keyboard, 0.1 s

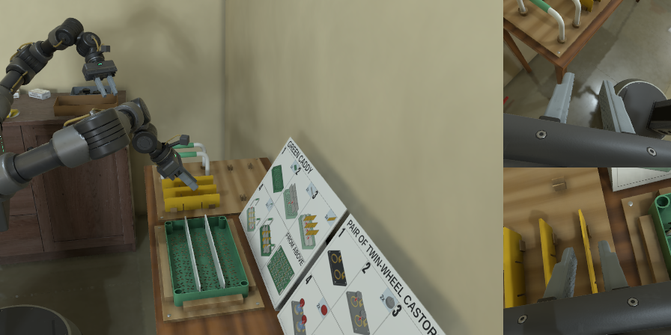R -159 701 1327, 62 77 15, 23 0 -97, 27. L -500 544 1717, 45 69 -56, -78 0 -63, 31. Base. Camera 1606, 1 44 90, 100 -3 0

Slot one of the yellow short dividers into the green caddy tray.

-
